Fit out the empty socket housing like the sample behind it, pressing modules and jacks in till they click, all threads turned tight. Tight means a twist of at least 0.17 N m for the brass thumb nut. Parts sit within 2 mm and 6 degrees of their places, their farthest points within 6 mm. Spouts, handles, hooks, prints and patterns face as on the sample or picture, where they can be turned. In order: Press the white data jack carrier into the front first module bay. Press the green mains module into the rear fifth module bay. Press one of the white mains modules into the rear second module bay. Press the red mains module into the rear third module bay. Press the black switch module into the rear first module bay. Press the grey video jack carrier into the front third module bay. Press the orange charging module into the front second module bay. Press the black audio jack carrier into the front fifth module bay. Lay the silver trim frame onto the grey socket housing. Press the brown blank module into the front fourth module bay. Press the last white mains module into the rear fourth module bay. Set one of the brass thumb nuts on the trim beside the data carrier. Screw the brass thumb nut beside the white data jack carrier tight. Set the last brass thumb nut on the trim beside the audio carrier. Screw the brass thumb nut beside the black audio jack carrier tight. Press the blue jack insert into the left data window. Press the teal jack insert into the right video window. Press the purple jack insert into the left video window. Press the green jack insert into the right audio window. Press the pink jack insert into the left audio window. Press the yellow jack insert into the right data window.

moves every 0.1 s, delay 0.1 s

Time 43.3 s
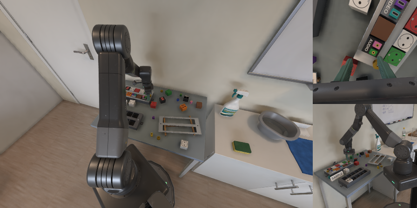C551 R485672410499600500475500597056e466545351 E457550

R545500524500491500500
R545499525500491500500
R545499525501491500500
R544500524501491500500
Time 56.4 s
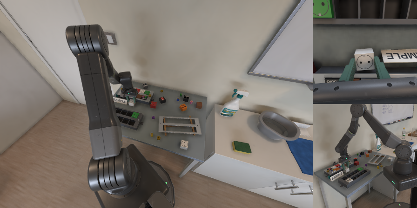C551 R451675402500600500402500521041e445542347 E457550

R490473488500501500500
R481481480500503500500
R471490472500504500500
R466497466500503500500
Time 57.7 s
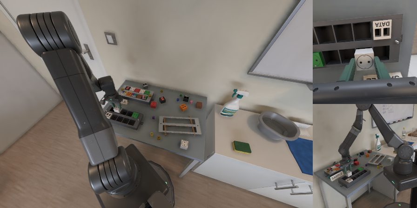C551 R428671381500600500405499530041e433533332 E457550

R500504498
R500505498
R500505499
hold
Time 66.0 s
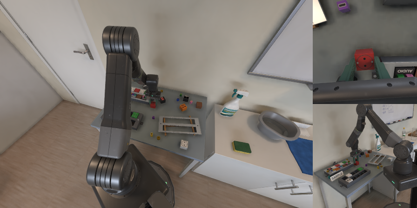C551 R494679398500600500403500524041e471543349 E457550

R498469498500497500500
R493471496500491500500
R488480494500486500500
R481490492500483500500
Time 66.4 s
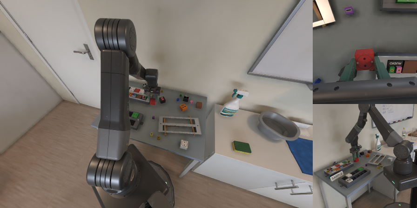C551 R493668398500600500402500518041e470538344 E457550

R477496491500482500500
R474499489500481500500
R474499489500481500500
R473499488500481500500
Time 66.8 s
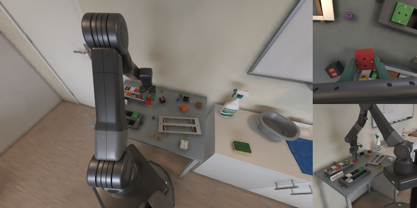C551 R484666394500600500400500491041e464534340 E457550

R473500489500481500500
R474499489500481500500
R474499488500482500500
R473499489500482501500
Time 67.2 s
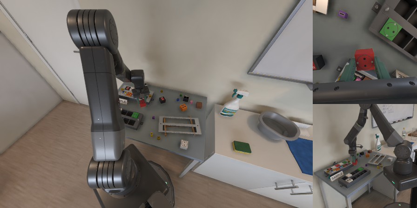C551 R472666390500600500407500463041e458532337 E457550

R473500489500481501500
R474499489500481500500
R474499488500481500500
R473499488500482500500
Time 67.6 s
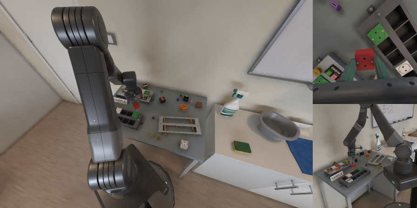C551 R459666385500600500424500435041e450530334 E457550

R473499488500482500500
R474499489500481500500
R474500489500481501500
R476501490500481501500
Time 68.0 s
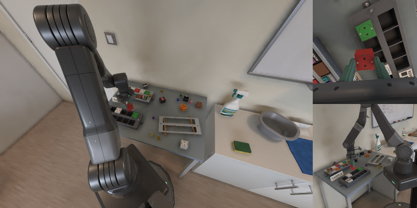C551 R449666381500600500442500419041e445529331 E457550

R480503491500482500500
R486505493500485500500
R492507495500490500500
R496505497500495501500
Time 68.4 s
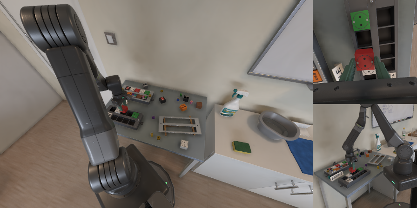C551 R440667377500600500465500406041e440529330 E457550

R499501499
hold
hold
R501499499501500499500
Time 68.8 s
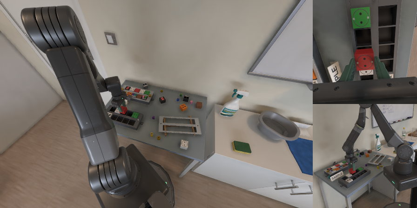C551 R439669377499600499470499405041e439530331 E457550

R501500499
R501504499
R501507499
R500509499
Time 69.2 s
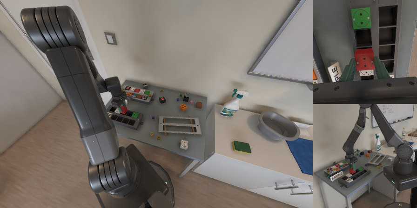C551 R440670377500600500470500405041e439530331 E457550

R500508500
R500505499
hold
hold
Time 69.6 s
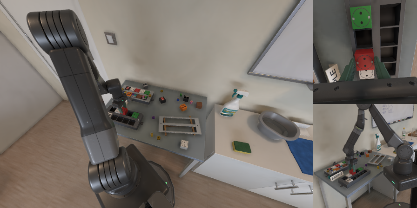C551 R440673377500600500470500405041e438532334 E457550

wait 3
R501499499
hold
hold
R501504499
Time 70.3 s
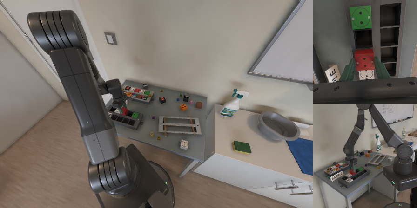C551 R440673377500600500470500405041e438532334 E457550

R501508499
R501510499
R501510499
R501510499
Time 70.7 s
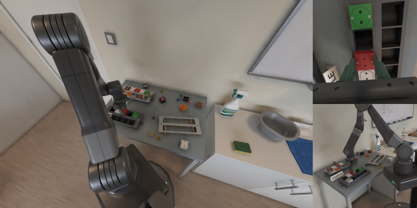C551 R440677377500600500470500405041e437534336 E457550

R501509499
R501509499
R502511499
R502512499
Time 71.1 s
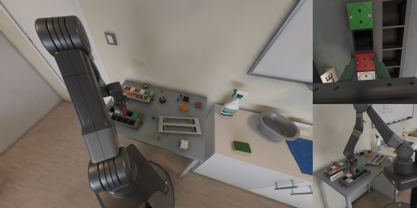C550 R440679378500600500470500405041e436536339 E457550

hold
hold
R502505499
R502499499
R502497499
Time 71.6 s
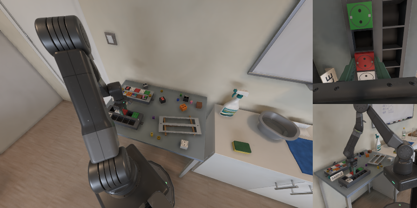C551 R440678377500600500470500405041e437536338 E457550

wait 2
R502498499500500500511
hold
R502499499
hold
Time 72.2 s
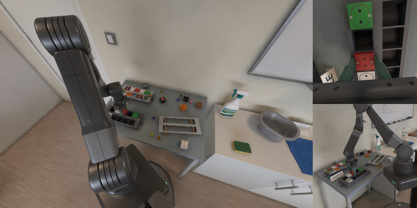C551 R440678377500600500470500405052e437536338 E457550

hold
hold
hold
hold
R500493499
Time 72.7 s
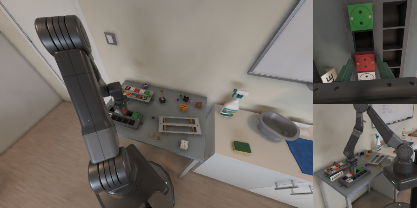C551 R440678377500600500470500405052e437536338 E457550

R501487499
R505484501500497500500
R512485504500495500500
R522490510500492500500
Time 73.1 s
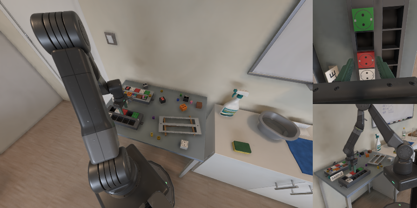C551 R442673378500600500473500404052e438533335 E457550

R532496514500490500504
R541500518500489500500
R546500521500489500500
R548499522500489500500
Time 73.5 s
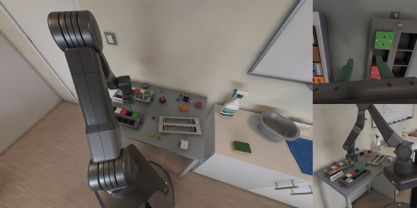C551 R456672385500600500487500401052e447533337 E457550

R548499521500489500500
R547500521501489499500
R547500521501489499500
R547499521500489500500
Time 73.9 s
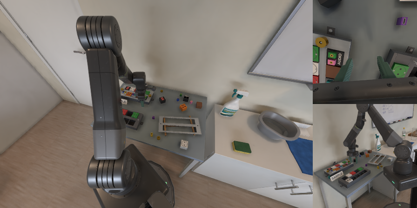C551 R477672395500600500504500400056e459537343 E457550

R548499522500489500500
R547499521501489499500
R546500521501489499500
R542504519500489500500
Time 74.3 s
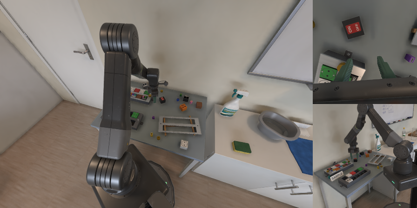C551 R498672404500600500521500402056e471542348 E457550

R536509516500490500500
R525509511501492499500
R515508506501494499500
R507504502
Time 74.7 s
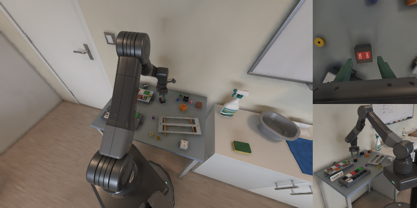C551 R511675411500600500534500406056e480550353 E457550

R502501500500499500500
hold
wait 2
R499499499
R498499499
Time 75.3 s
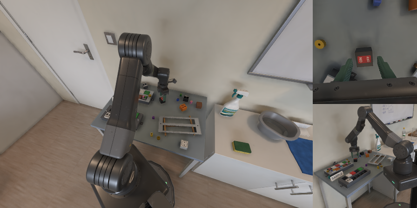C551 R513676411500600500536500407056e481551354 E457550

hold
hold
hold
R500504500
R500508500
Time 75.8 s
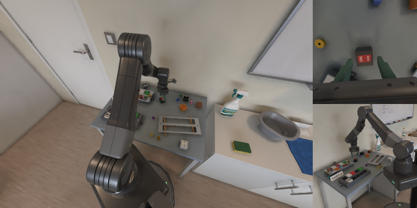C551 R512676411500600500536500407056e481551354 E457550

R500509500
R500507499
R499504499
hold
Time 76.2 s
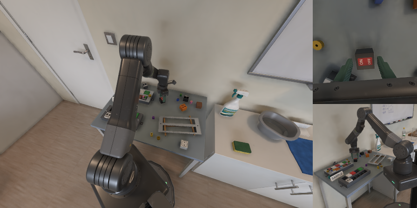C551 R512680412500600500536500407056e482553356 E457550

R500499499
hold
hold
hold
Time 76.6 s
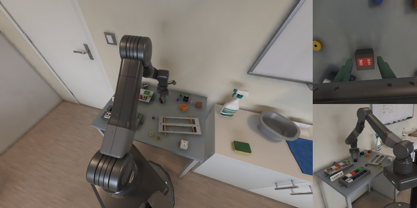C551 R512680411500600500536500407056e482554356 E457550

R499499499500499500474
hold
R500500499
hold
hold
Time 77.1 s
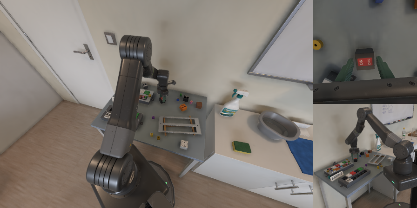C551 R512680411500600500537500407042e482554356 E457550

hold
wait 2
R495494497500502500500
R488486495500504500500
R477474493500507500500
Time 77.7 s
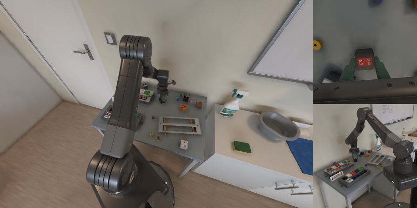C551 R511680411500600500535500406041e481553356 E457550

R467466490500508500500
R458468487500509500500
R453475486500509500500
R451486485500509500500
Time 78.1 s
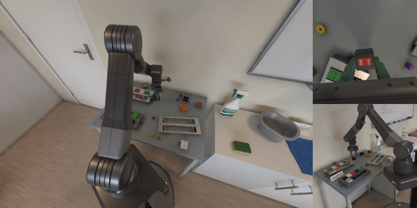C551 R498668407500600500524500403041e472542348 E457550

R451494485500509500500
R452498485500509501500
R452499485500508501500
R452500485500508500500
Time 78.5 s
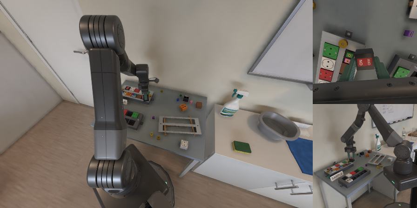C551 R475664401500600500509500400041e458535341 E457550

R451499485500509500500
R451499485500509501500
R452499485500509501500
R452499485500509500500
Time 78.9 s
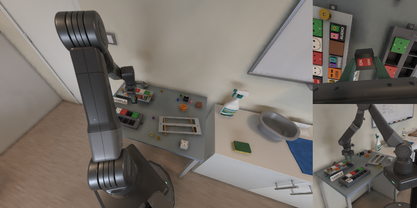C551 R456664395500600500498500400041e449533338 E457550

R452499485500509500500
R452499485500509501500
R453500485500509501500
R457505486500508500500
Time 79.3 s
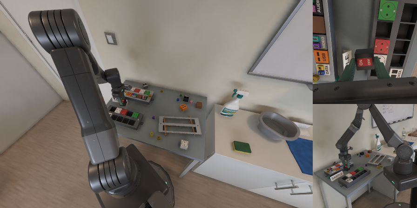C551 R435664389500600500484500401041e438532333 E457550

R463509488500508500500
R474510492500507501500
R484508495500505501500
R494505497
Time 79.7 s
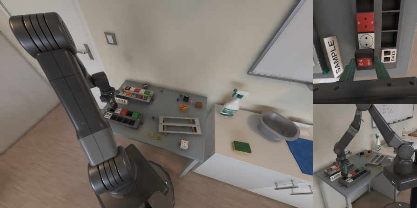C551 R419667385500600500472500404041e429533331 E457550

hold
R500499499
R500499499
R500500499
R501504499
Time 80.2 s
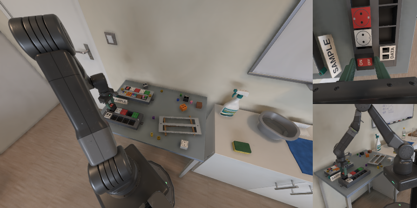C551 R417669384500600500470500405041e428534332 E457550

R501507499
R500509499
R500508499
R500505499
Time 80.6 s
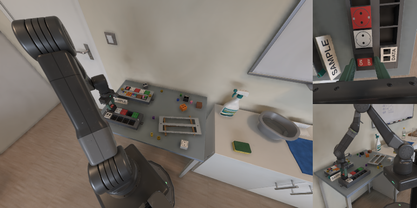C551 R417672384500600500470500405041e427536333 E457550

hold
hold
hold
hold
R500504499
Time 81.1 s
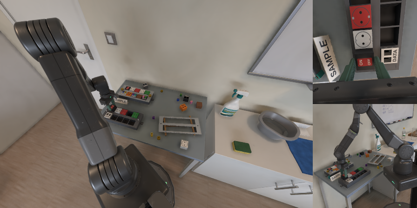C551 R417673384500600500470500405041e426537334 E457550

R500508499
R500510499
R501510499
R501510499
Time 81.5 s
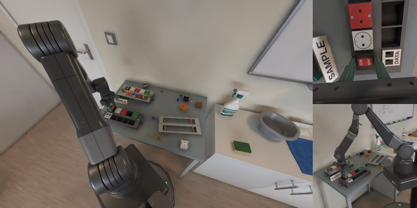C551 R417677384500600500470500405041e425538336 E457550

R500508499
R500508499
R500511499
hold
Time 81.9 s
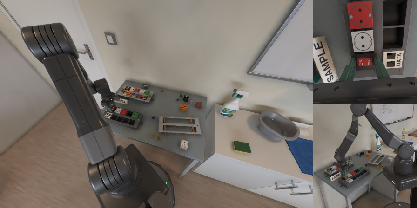C550 R417679385500600500470500405041e424540338 E457550

R501512499
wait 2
R500504499
R500498499
R500497499
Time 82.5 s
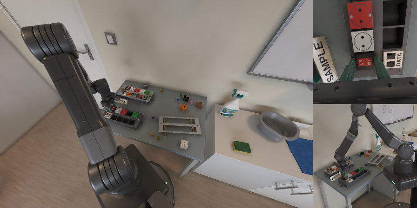C551 R417678384500600500470500405041e424540338 E457550

hold
hold
R501498499500500500511
hold
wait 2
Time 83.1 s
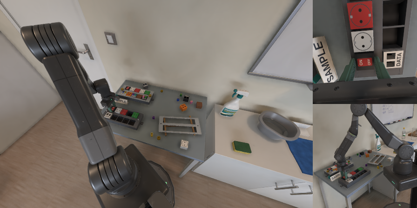C551 R417678384500600500470500405041e425540337 E457550

hold
hold
R500500499
hold
hold
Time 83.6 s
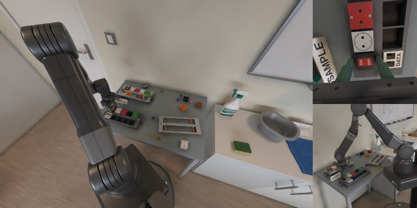C551 R417678384500600500470500405052e425540337 E457550

hold
hold
hold
R501500499
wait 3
R500494499
R500488499501501500500
R503483503501503500500
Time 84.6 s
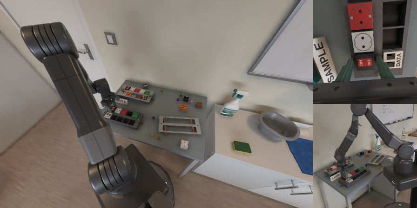C551 R418678384500600500470500405052e425539337 E457550

R508483508501505500500
R515489518501508500500
R522496527501511501504
R528500535501512501500
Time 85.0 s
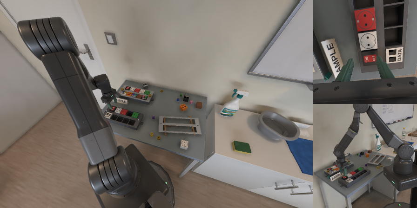C551 R421671388500600501463501407052e429536336 E457550

R532500538501512501500
R532499539501512501500
R532499540501512500500
R533499540502512500500
